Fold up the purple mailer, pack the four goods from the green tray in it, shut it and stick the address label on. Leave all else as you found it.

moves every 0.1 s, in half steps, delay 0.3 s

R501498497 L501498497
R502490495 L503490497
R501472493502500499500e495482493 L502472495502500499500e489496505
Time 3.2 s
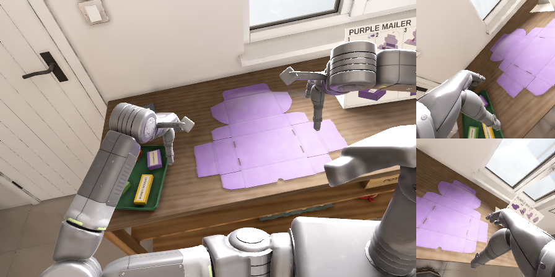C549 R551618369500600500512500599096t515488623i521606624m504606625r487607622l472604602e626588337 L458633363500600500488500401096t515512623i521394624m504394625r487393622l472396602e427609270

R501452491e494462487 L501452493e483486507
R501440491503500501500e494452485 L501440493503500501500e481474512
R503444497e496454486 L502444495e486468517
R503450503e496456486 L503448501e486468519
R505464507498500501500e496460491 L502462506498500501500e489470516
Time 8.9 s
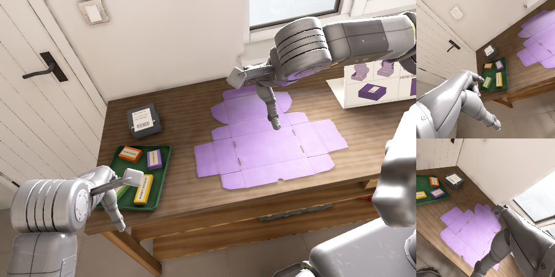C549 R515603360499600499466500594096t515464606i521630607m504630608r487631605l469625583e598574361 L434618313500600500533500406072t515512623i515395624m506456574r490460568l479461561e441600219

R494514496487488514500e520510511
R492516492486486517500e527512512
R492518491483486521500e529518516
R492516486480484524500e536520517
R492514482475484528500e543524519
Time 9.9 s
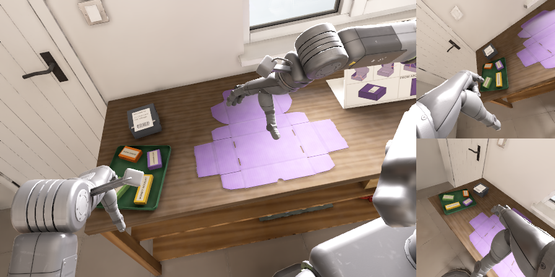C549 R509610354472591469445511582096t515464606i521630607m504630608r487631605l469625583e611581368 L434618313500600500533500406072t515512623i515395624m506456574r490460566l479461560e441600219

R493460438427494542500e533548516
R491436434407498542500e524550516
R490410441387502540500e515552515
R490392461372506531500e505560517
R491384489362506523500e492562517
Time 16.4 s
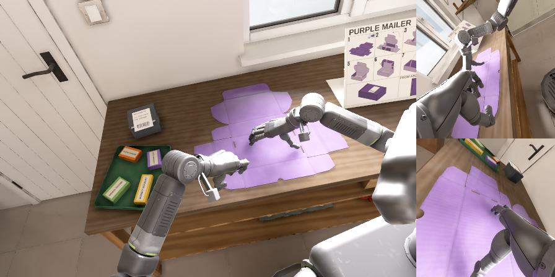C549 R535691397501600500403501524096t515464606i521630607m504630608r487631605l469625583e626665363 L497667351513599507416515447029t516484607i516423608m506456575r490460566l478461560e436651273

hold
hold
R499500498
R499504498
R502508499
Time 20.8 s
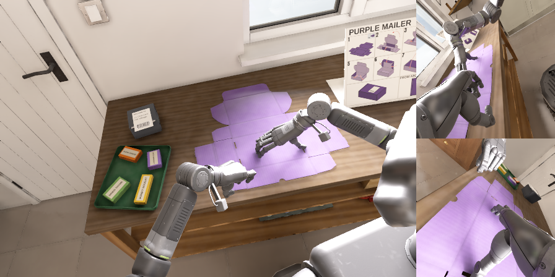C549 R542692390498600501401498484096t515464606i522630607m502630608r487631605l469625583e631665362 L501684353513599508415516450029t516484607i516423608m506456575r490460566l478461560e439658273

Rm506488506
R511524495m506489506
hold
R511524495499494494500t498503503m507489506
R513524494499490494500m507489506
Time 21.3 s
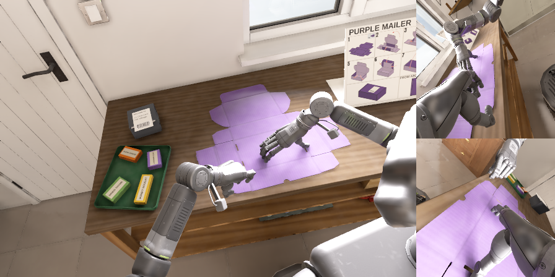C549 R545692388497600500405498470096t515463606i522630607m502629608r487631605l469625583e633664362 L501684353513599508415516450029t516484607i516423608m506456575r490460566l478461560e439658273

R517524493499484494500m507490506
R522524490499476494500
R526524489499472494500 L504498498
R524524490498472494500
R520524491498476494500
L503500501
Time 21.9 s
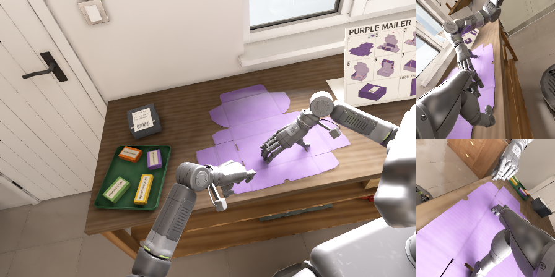C549 R546692388498600501407498464096t516464606i522630607m504630608r487631605l469625583e633664362 L501684353513599508415516450029t516484607i516423608m506456575r490460566l478461560e439658273

Rt496503502m506490505
hold
Rt495503502m505490505
hold
R510524498500494496500
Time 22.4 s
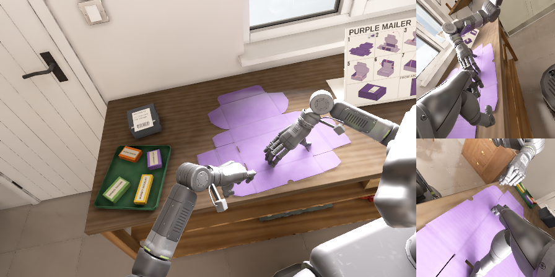C549 R548692387498600500412498453096t516464606i522630607m505630608r487631605l469625583e633663363 L501684352513599508415516450029t516484607i516423608m506456575r490460566l478461560e439658273

Rm504490505
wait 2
R510508498 L486504523499510498500
R509492501499498494500 L472508541499520498500
R497484508500514496500t496502502 L476508536499518498500
R485478515501532497500t499501501
R476482519500548500500t502498499m501497502
R471488519500556500500t504498498i499500500m499506498
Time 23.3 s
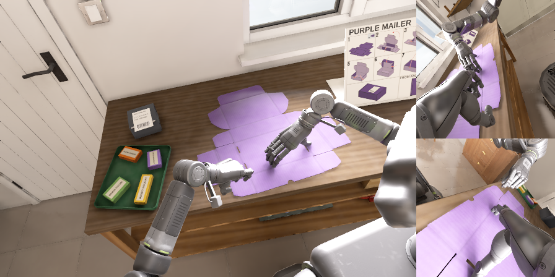C549 R549692386499600500412499452096t513465607i522630607m507628609r487631605l469625583e633663363 L498685356515599507412516456029t516484607i516423608m506456575r490460566l478461560e441659276

R470498522500558500500t503498498m498509496
R470500522500556500500
R477508518500544500500m496504497
R485514511500530500500
R495512504
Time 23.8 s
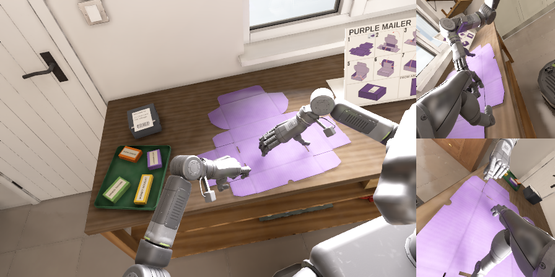C549 R544689391500600500401500489096t514464607i521630607m508626611r487631605l469625583e632663363 L497685358515599506410516459029t516484607i516423608m506456575r490460566l478461560e441659278

hold
R502500499
hold
hold
hold
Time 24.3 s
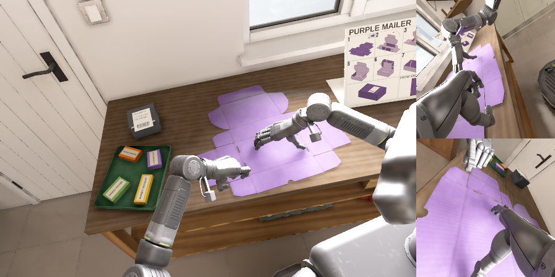C549 R540691394500600499401500512096t515464606i521630607m504630608r487631605l469625583e631665362 L497685358515599506410516459029t516484607i516423608m506456575r490460566l478461560e441659278

R501498497501502502500
L499498498
hold
hold
L501500497
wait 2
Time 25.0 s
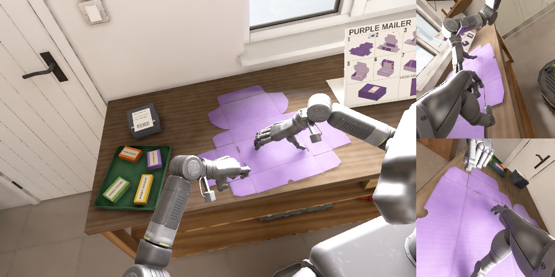C549 R540691394499600500401499512096t515464606i521630607m504630608r487631605l469625583e631665362 L497685358515599506410516459029t516484607i516423608m506456575r490460566l478461560e441659278

R502508499 L504510498501500502500
R502516499 L506522498
R502522499 L506530498499500503500
R502524499 L506528499
R501524497498500496500m500500501 L510518502
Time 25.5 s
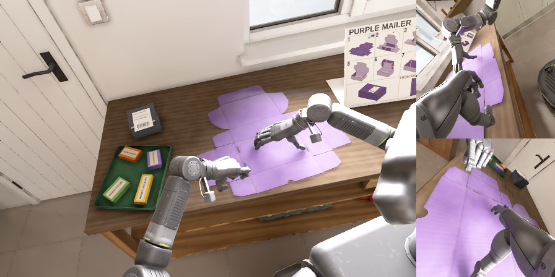C549 R540692394499600500401499512096t515464606i521630607m504630608r487631605l469625583e631666361 L497686358515599506410516459029t516484607i516423608m506456575r490460566l478461560e441659277

R503522497m500499502 L515508504
Rt500501502 L518500505
Rm500497503 L516496506
Rm500497503 L511490504
Rt500502502m500496504 L510484502t500498499
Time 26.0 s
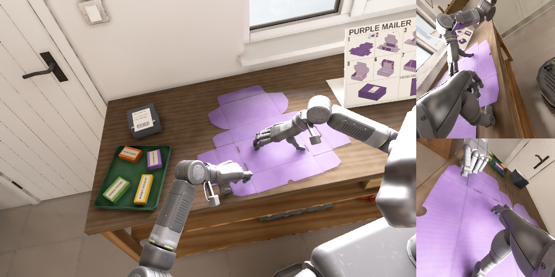C549 R540693394499600501401499513096t515463605i521630607m504632606r487631605l469625583e631666361 L499692358514599506410515459029t516484607i516423608m506456575r490460566l478461560e443661278

L510476502
Rt501502503m500496505 L512468503
Rt501502503m500495505 L518460505t501496499
R503522497 L525456507
L530458509t500496498
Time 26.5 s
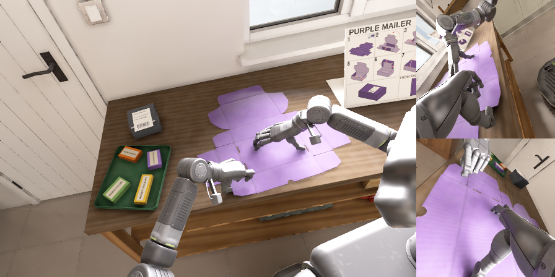C549 R540693394499600501401498513096t515463605i521630607m504632606r487631605l469625583e631666361 L500689358513599506410515459031t516486608i516423608m506456575r490460566l478461560e443661279

Rt501503503m500494505 L532462508t500495498
L512472503t500495498
L488488497501500497500
Rm500493504 L464516492504498494500
Rt501503503 L458540490504498489500t500502501
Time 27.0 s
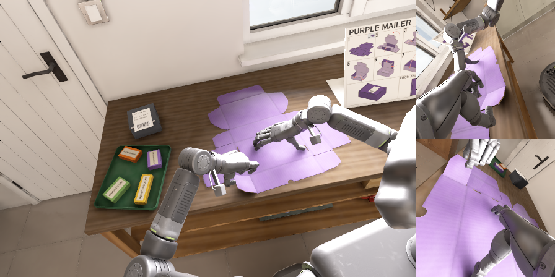C549 R540693394498600501401498513096t515463606i521630607m504632607r487631605l469625583e631666361 L504680360513599506410515459030t516484607i516423608m506456575r490460566l478461560e443659284

Rm500492504 L468554492505500487500t500503501
Rm500492505 L485552496507500486500
L511532500506500489500
Rt501504504m500491505 L532510504504500489500
L542480506509500481500
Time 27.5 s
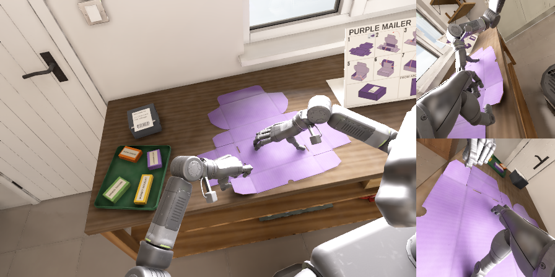C549 R540693394498600501401498512096t515463605i521630607m504632607r487631605l469625583e631666361 L498685358519598509411521459028t516482606i516423608m506456575r490460566l478461560e442660277

L539462505515500470500e508516488
Rm500490506 L541452509513500475500
L549454514
Rm500490506 L562460517
L569472518498500501500
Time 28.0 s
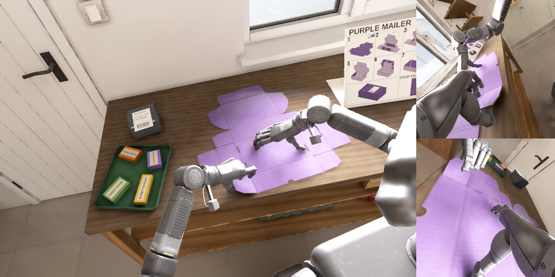C549 R540693394498600501401498512096t515463605i521630607m504632607r487631605l469625583e631666361 L505685359534593516416538461029t516484607i516423608m506456575r490460566l478461560e444665273

Rm500489506 L574490520495500509500
L574510520493500518500
L570530520489500529500
Rm500488506 L562546517485500535500t499500500
L545550513486500532500
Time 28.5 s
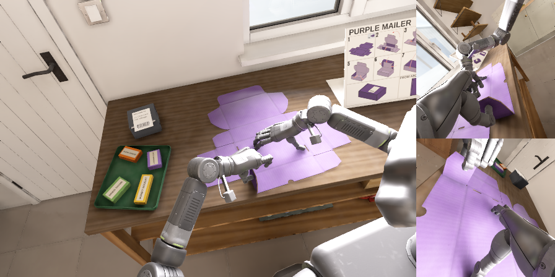C549 R540693394498600501401498512096t515463605i521630607m504632607r487631605l469625583e631666361 L519677363537591517417541462029t516484607i516423608m506456575r490460566l478461560e448666282

L530544509489500524500
Rm499487507 L512526503
Rt500505504
L500500500
hold
